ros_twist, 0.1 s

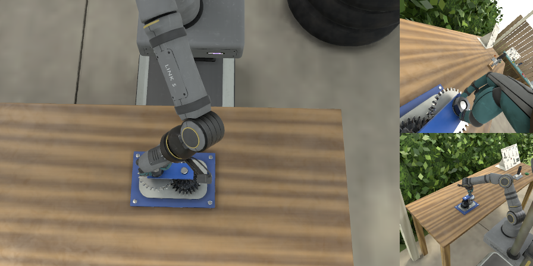R 531 -18 133, 1 -1 -100, 22 -98 1, 9, tips 1 24 103, 16 54 105, 5 38 53. Base. Camera 708 86 1035, -28 -1 -96, -3 100 0

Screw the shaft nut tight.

twist: {linear: {x: 0.003, y: -0.004, z: -0.003}, angular: {x: 0.03, y: 0.00, z: -0.05}}
gripper: {position: 0.000}
thumb: {thumb_x: 0.020, thumb_y: 0.003, thumb_z: -0.014}
index: {index_x: 0.000, index_y: 0.000, index_z: 0.000}
middle: {middle_x: 0.000, middle_y: 0.000, middle_z: 0.000}
cmd_vel: {linear: {x: 0.000, y: 0.000}, angular: {z: 0.00}}
